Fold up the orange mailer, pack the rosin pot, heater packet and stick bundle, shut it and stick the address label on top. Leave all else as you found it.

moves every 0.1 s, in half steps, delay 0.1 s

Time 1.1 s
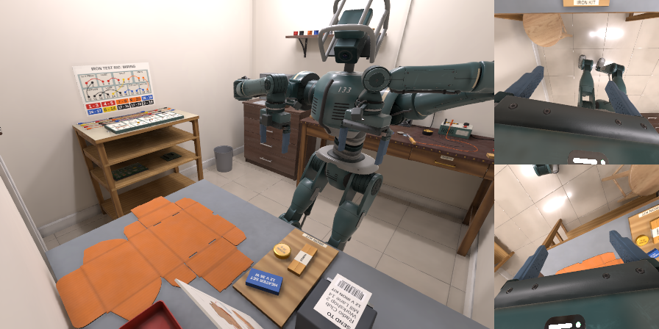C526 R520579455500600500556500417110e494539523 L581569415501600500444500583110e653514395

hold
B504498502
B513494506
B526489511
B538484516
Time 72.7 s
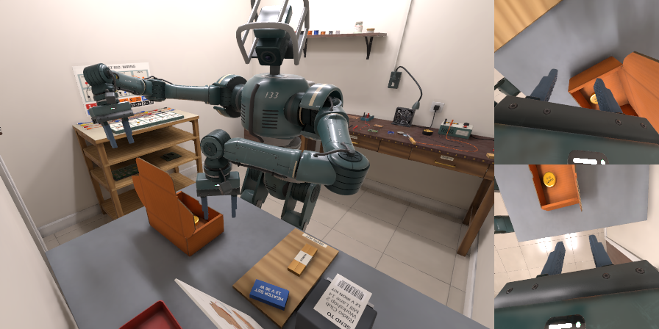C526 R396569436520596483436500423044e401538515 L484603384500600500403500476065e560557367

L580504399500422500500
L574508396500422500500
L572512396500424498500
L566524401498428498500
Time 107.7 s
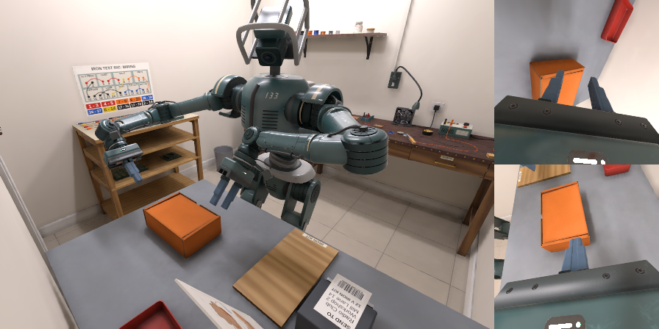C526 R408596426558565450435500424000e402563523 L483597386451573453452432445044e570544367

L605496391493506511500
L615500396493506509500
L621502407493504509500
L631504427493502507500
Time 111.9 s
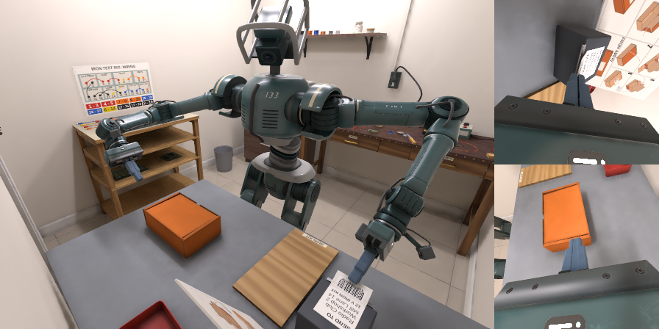C526 R408596426558564450435500424000e402563523 L553611341437560451459421456000e633540415

L498508498
L500494500
L504476502
L507450509
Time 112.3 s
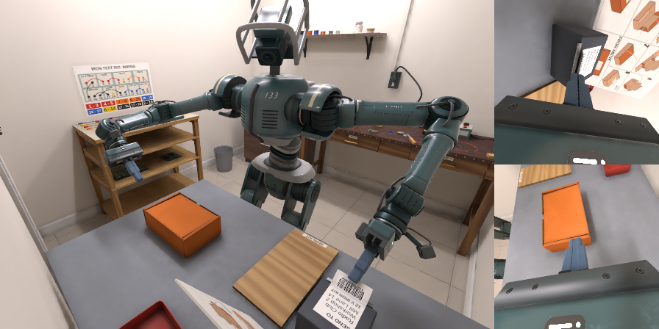C526 R408596425558564450435500424000e402563523 L553608341436560452459421455000e633539416

L511430513
L509426511e513492544
L507434507
L506458505
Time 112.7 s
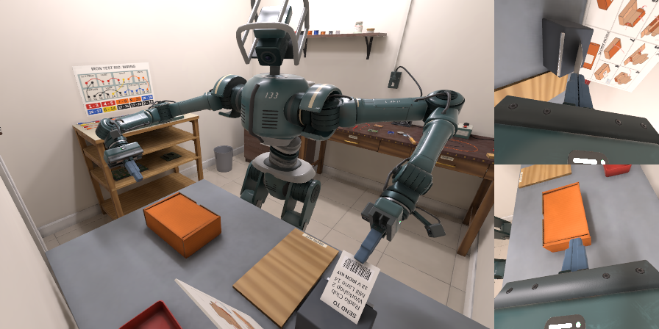C526 R408596426558564450435500424000e402564523 L555594343437561452458421455000e636536425

hold
hold
hold
hold
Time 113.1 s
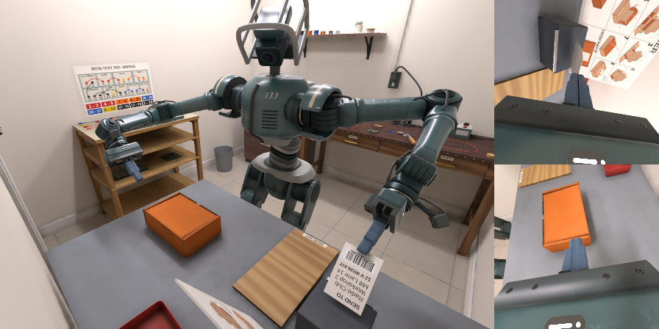C526 R408596426558564450435500424000e402563523 L556592344437561452458421455000e636536426

L475496511502500500500
L445490524504500498500
L417486535504500496500e483462458
L407486542506502497500
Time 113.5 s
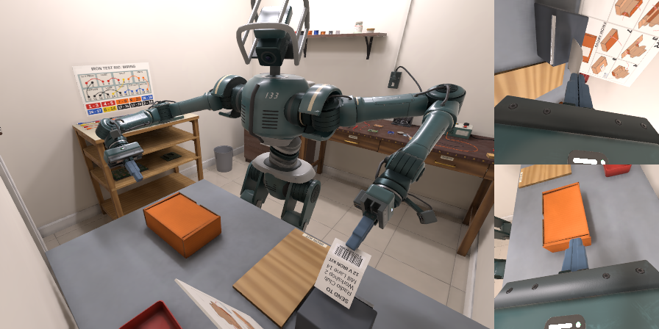C526 R408596426558564450435500424000e402563523 L546591348438563454456423453000e634530420

L396484546506500497500
L388486545506498497500
L380486547504498498500
L378490546504498498500
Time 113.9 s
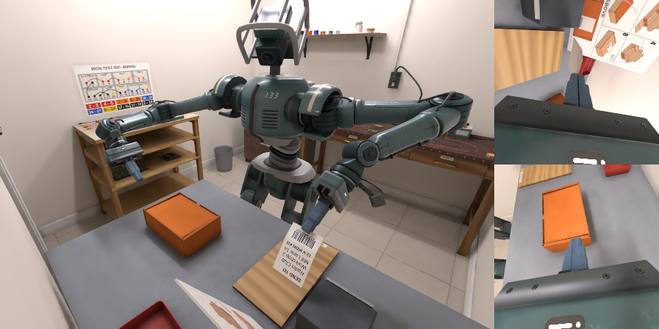C526 R408596426558564450435500424000e402563523 L523588357440567456454426450000e627538404

L378494548
L379496550
L382498559500498500500
L387498570
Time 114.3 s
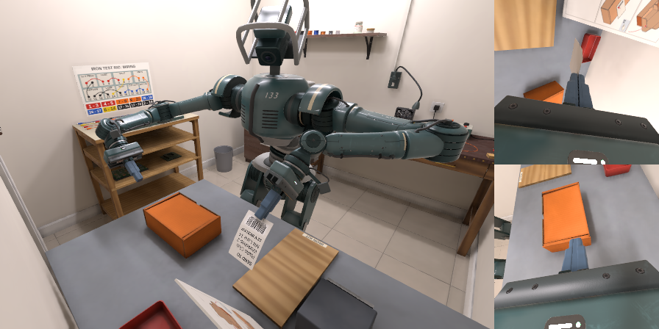C526 R408596426558564450435500424000e402563523 L498586368441567455455427449000e605550380

L394500578502498500500e345544430
L401500587e339532447
L405502592
L405504590498500502500
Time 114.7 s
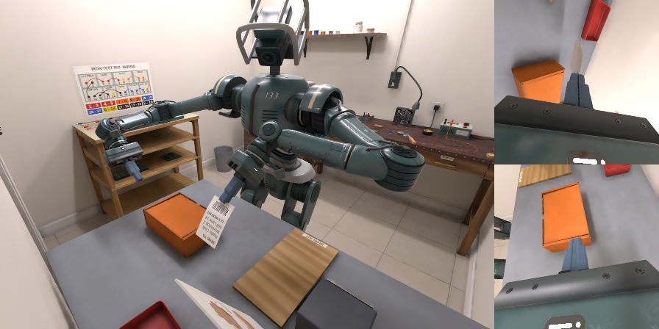C526 R408596426558564450435500424000e402564523 L477586385442568455455427449000e571558368

L408508580496500504500
L409512570496500504500
L408514564496498504500
L409514560495498506500e383496533
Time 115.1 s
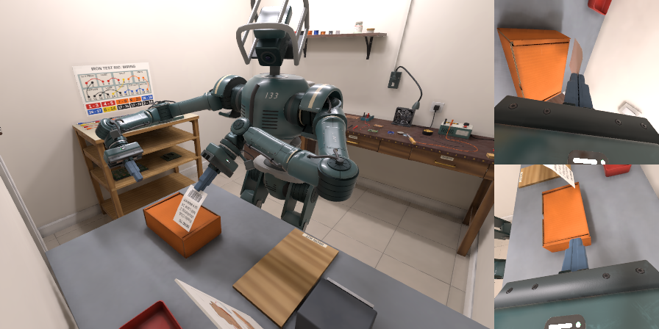C526 R408596426558564450435500424000e402563523 L458588400441565452457424451000e541564372

L417514553495500506500e400470533
L429510542495502506500e420460529
L453506527e449476522
L481502512
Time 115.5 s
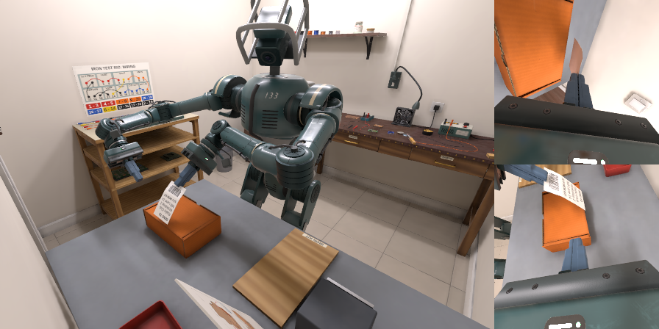C526 R408596426558564450435500424000e402563523 L443590409439561450460421453000e524558378

L498500502500500500500
hold
L500500500
L504508504e500492498
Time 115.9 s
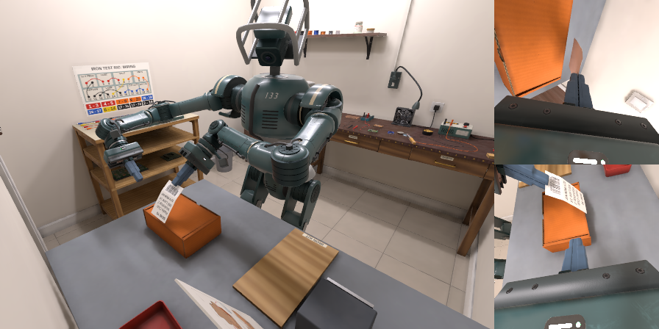C526 R408596426558564450435500424000e402564523 L443590409439561449460421453000e523558378

L511518513500502500500e498486498
L516526518e494490503
L516532516
L514532516e496506504
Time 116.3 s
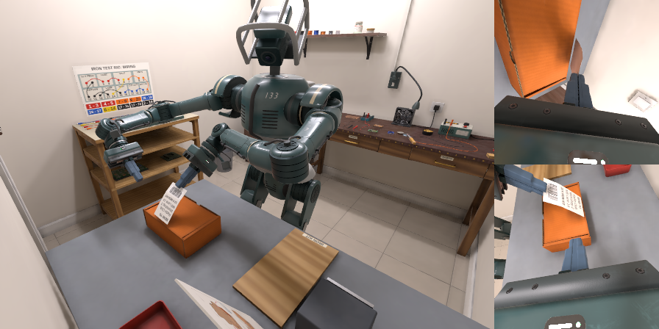C526 R408596426558564450435500424000e402563523 L445595412438561450460421454000e522557378

L516532518e489492505
R514506487 L516530518e485482506
R536514470 L514532516e485484506
R562524449 L513534514e487492507
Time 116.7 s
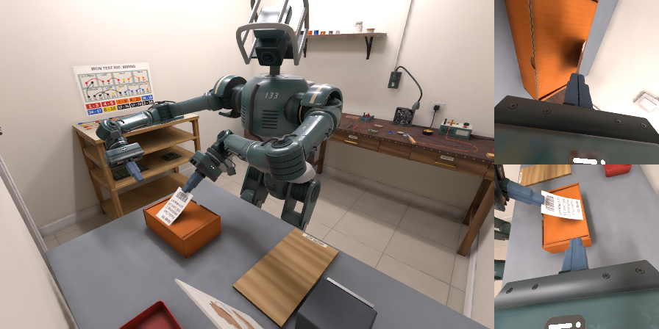C526 R411597423558564450435500424000e402564521 L448602416438560450460421454000e520555379

R578530435 L511536513e487500509
R582534431 L507534511e485492508
R582536431 L505536507e487498509
R569540442500502500500 L504528502e496504502
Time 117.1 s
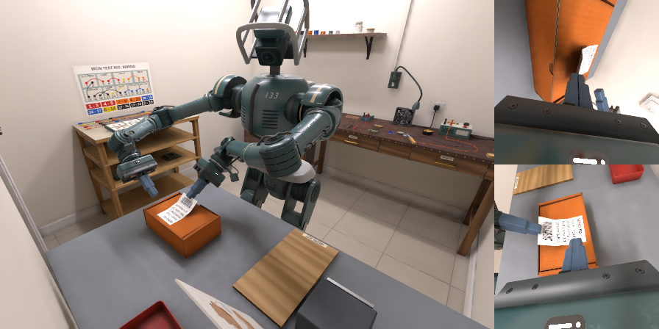C526 R428604409558564450435500424000e405569510 L450609418438560450460421454000e517554381

R554546454 L504514502502500498500
R533550472 L502506502
R514546487 L500504500502500498520
R502532496 L500502500
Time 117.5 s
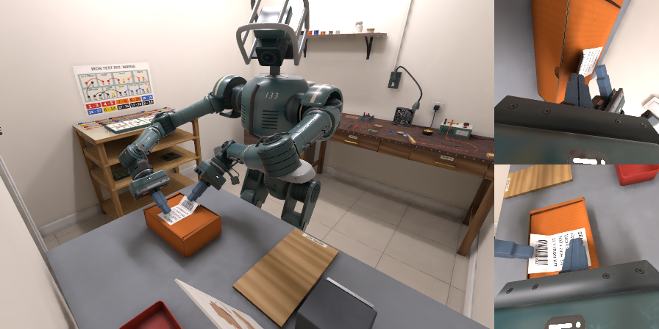C526 R436614402558564450435500424000e408573504 L450611418439561450460421454004e516555382

L498498498
R500512502 L496494498
L496494498
L504494504
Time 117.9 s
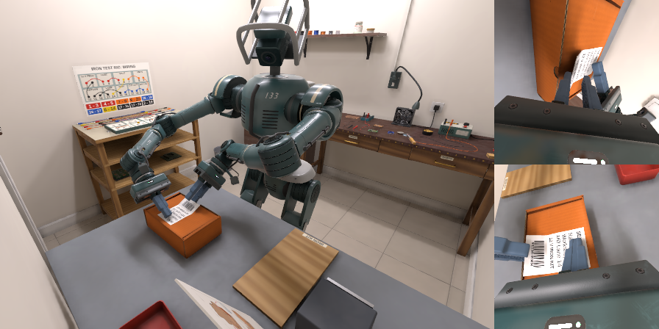C526 R436614402558563449435500424000e408574504 L450610417439561450460421453020e517554381

L516492518e491490505
L522480519506500497500e494466501
L521466506514500487520e512450487
L523456478524500481500e549448463
